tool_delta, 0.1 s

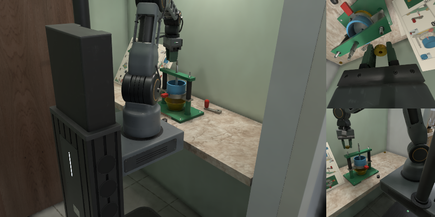R 49 343 1389, 1 100 2, -38 -2 92, 29. Base. Camera 591, 1 40 92, 100 -2 0

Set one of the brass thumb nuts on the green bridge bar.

R524507490500500488471
